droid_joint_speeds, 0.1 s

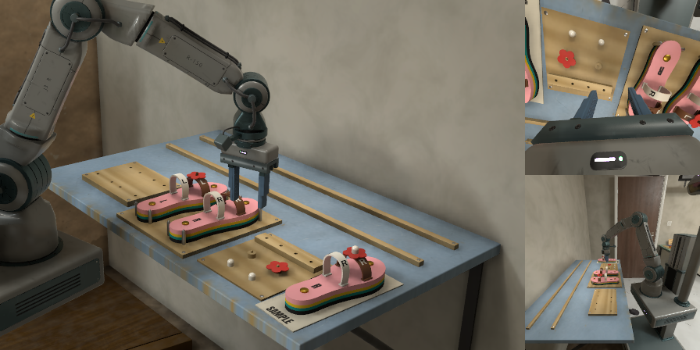R joints 64 19 12 103 -4 59 -56, 341 -384 114, 0 1 -100, -10 99 1, 56. Torso joints 394. Base. Camera -775 -1236 719, 75 55 -37, 60 -80 3

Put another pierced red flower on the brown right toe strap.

[0.24, 0.36, -0.12, -0.44, -0.02, 0.07, -0.38, 0.49, 0.000, 0.000, 0.000, 0.00]
